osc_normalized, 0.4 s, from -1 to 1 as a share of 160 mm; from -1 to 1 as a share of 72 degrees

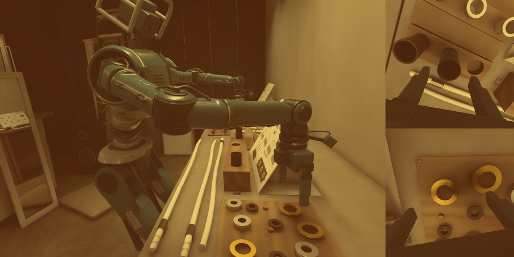R 546 -295 78, 1 1 -100, 20 -98 0, 110. L 427 386 137, 0 0 -100, 20 -98 0, 62. Base. Camera 394 -874 388, -18 96 -23, 98 16 -7

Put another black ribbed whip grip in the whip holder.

[0.000, 0.000, 0.000, 0.000, 0.000, 0.000, -1.00, 0.011, 0.014, -0.262, -0.002, -0.005, 0.000, -0.12, 0.000, 0.000, 0.000]
